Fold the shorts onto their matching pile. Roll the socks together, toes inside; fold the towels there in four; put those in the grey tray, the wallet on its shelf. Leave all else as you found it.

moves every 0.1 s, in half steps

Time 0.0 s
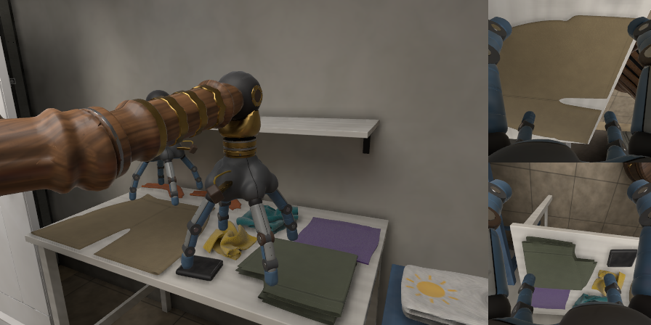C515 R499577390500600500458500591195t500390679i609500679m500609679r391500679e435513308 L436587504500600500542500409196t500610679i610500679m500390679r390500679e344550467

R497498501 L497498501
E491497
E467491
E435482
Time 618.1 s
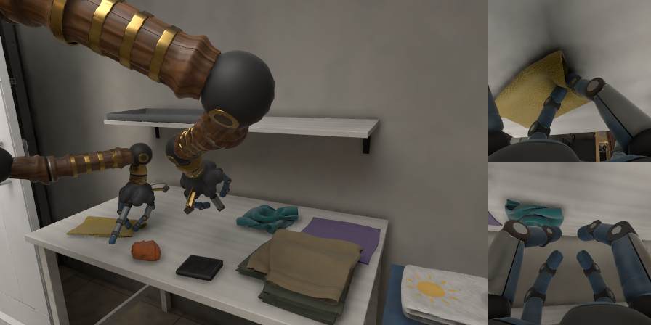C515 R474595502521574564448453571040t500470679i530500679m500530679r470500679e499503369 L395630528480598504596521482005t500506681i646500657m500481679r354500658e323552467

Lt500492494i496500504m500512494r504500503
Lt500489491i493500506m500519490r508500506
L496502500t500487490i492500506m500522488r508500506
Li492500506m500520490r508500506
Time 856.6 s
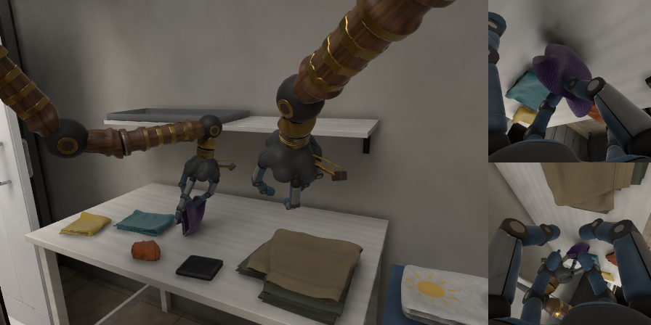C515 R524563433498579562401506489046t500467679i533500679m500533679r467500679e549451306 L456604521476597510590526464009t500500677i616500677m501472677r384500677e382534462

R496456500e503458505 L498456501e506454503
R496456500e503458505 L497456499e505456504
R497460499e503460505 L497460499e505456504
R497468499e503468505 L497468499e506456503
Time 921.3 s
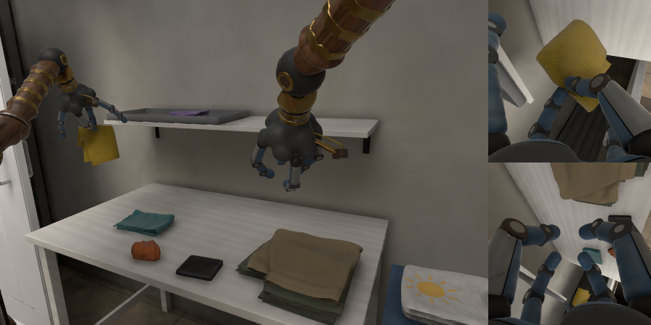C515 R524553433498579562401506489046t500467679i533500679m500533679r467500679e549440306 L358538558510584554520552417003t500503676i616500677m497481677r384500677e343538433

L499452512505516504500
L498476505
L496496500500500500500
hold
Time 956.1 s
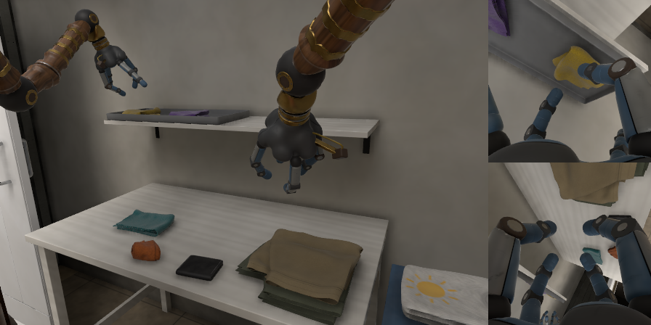C515 R524553433498579562401506489072t500453683i548500684m500545683r452500683e549440305 L380506599532589534439547436040t500530679i646500657m500470679r354500657e332505494

Rt500437500i598500482m500565500r402500482
Rt500447495i582500474m500555494r419500474
Rt500468494
Rt500487496i517500488
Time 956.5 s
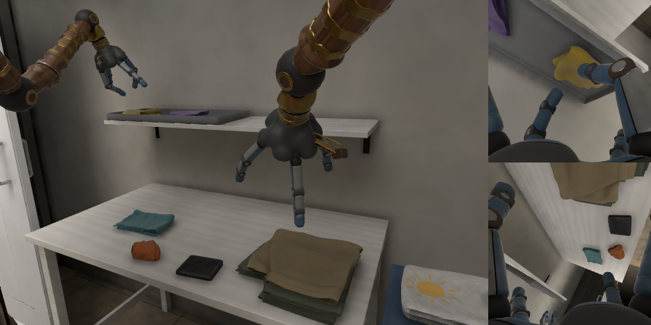C515 R524553433498579562401506489195t500392680i641500662m500607680r359500662e549440305 L380506599532589534439547436040t500530679i646500657m500470679r354500657e332505494

Ri507500494r493500494
Rt500499499i503500497
R494498501500502500500t500510500m500497500
R481500507499506503500t500514500m500491500
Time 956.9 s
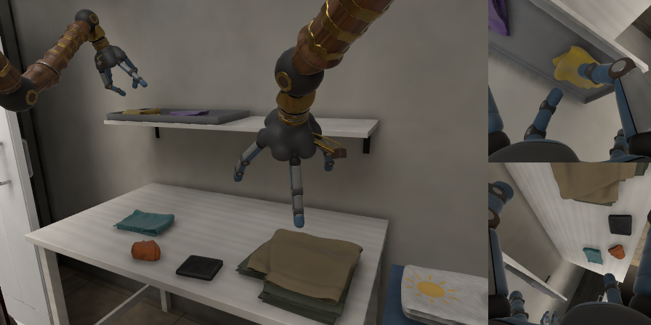C515 R524553434498579562401505490191t500396679i643500660m500607679r354500658e548441305 L380506599532589534439547436040t500530679i646500657m500470679r354500657e332505494

R464500514497510506500t500512500m500489500
R448502522493514508500t500507499m500490499
R438504528491518509500t500505499m500490499
R433506531492520511500t500504500m500489500
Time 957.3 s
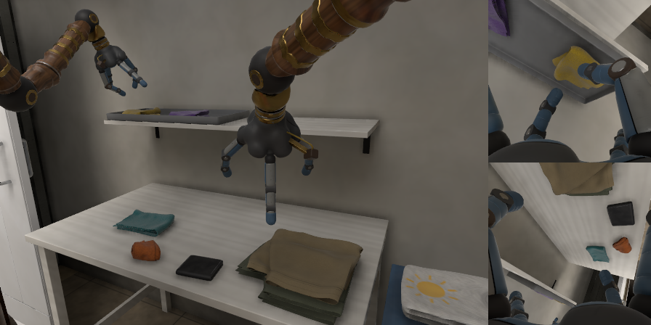C515 R512554439500582558400498502165t500407679i642500661m500592679r354500658e548452309 L380506599532589534439546436040t500530679i646500657m500470679r354500657e332505494

R433508531490520512500t500505500m500488500
R434510530490520512500t500507500m500489500
R434510530492518511500t500508500m500495500e486586548
R436512529492520511500t500508500m500496500
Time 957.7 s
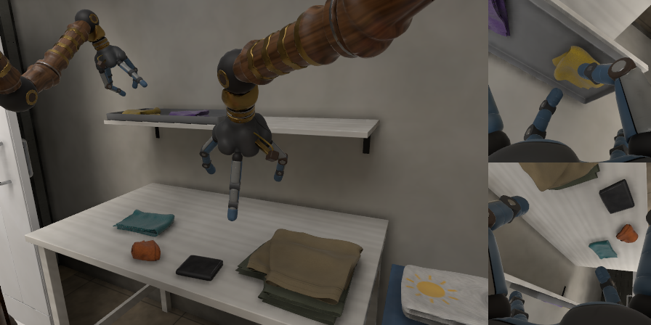C515 R500556445500585553402490516147t500414679i642500661m500582679r354500658e546471318 L380506599532589534439546436040t500530679i646500657m500470679r354500657e332505494

R435514527490520512500t500497500m500496500
R436516529490520512500t500496500m500499500
R437516531492520511500t500501500
R436516529492520511500t500504500m500498500
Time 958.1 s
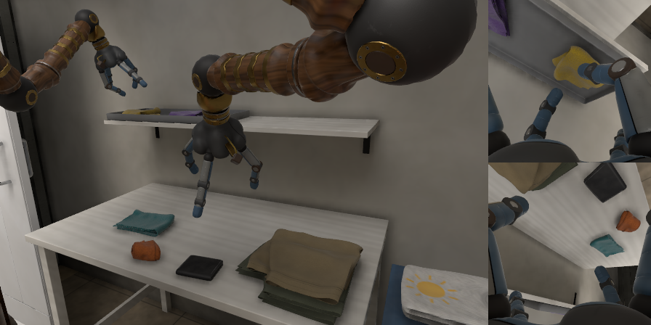C515 R484560452500589546408482534144t500416679i642500661m500580679r354500658e540488330 L380506599532589534439546436040t500530679i646500657m500470679r354500657e332505494

R436518529490520512500t500510500i501500499m500488500r504500503
R439518530491522509500t500504500i504500496m500501500r499500500e454578562
R438520528490522507500m500503500r499500499e444578561
R438522528490522507500e440572563
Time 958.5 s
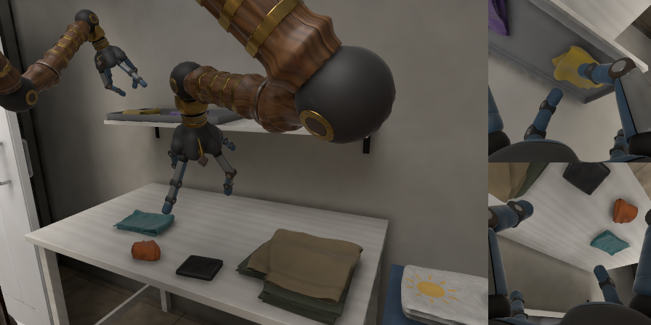C515 R471565459500592539416478550137t500421679i641500662m500578679r355500658e530505343 L380506599532589534439547436040t500530679i646500657m500470679r354500657e332505494

R441526529490524507500i503500497
R442528528491524505500m500501500
R444530527491522505500
R443532525490522507500i503500497
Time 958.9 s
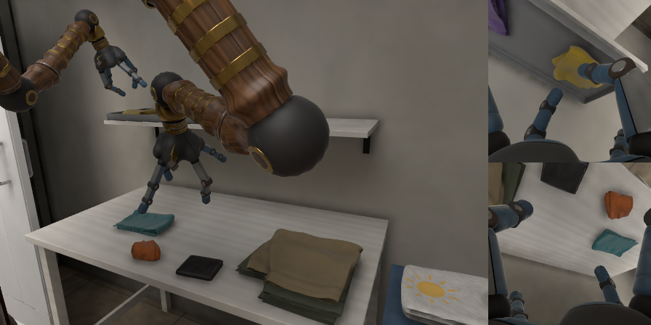C515 R460571465501595533426479564139t500421679i640500663m500579679r354500658e516518355 L380506599532589534439547436040t500530679i646500657m500470679r354500657e332505494

R445534524492522506500i506500495e421552543
R446536526491522505500e417550539
R455530521493520504500i505500496
R474516511496512502500i503500497
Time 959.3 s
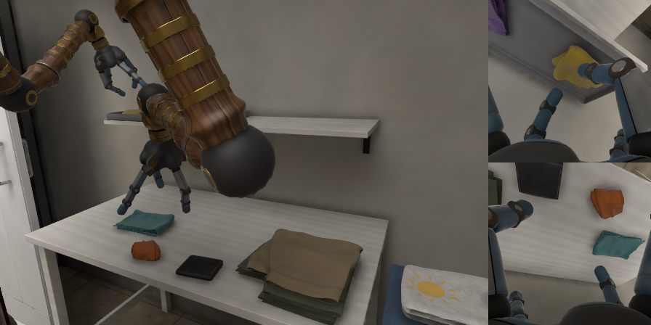C515 R447579471502597525440481578139t500421679i645500659m500579679r354500658e499528364 L380506599532588534439547436040t500530679i646500657m500470679r354500657e332505494

hold
L502498495500498500500
hold
hold
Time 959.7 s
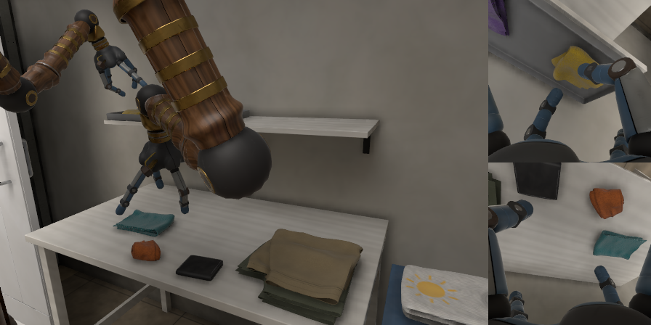C515 R447579471502597525440481578139t500421679i646500658m500579679r354500658e498529364 L380506599532589534440547435040t500530679i646500657m500470679r354500657e332505494

hold
R479518507496508505500
R457536518492518506500
R448542522490522507500
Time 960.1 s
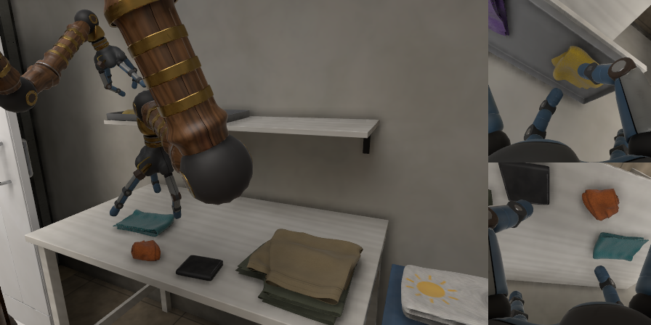C515 R441585474501598520448483584139t500421679i646500657m500579679r354500658e490532367 L380506599532589534440546435040t500530679i646500657m500470679r354500657e332505494

R448540522491522505500e399528523
R455538521491520505500
R460534519493518504500
R469532514495516503500e421512517
